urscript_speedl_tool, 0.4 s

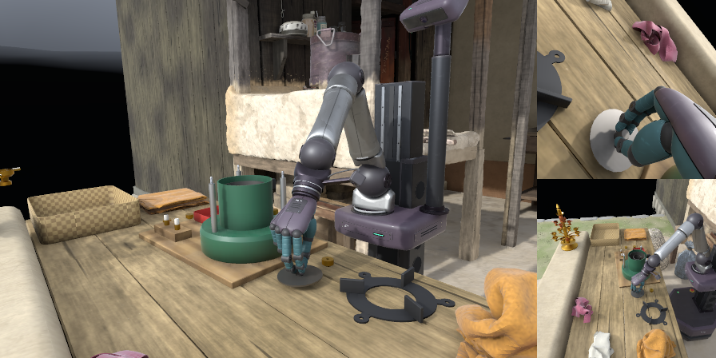R 51 312 692, -1 100 0, -55 0 -84, 7, tips 16 35 124, 23 55 125, 7 58 126, -10 42 56, -22 42 51. Base. Camera 347, -1 19 98, 100 4 0

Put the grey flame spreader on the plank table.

speedl(in_tool([0.000, 0.000, 0.003, 0.00, 0.00, 0.00]), a=5)
rq_move(255)
set_thumb([0.000, 0.000, 0.000])
set_index([0.000, 0.000, 0.000])
set_middle([0.000, 0.000, 0.000])
set_ring([0.000, 0.000, 0.000])
set_little([0.000, 0.000, 0.000])
set_base([0.000, 0.000, 0.000])
